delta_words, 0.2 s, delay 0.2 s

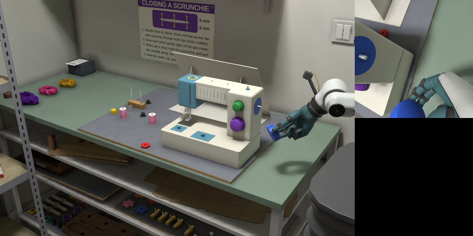R 309 613 1192, -88 45 -17, 22 69 69, 47, tips 15 15 124, 24 78 125, 6 77 125, -11 43 56, -22 42 51. Base. Camera 1570, -1 42 91, 100 2 0

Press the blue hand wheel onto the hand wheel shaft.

R right 1 down 1 away 2 tipaway 0 close 15t502530493i498484497m500485496r500499500l501499501 B516519463
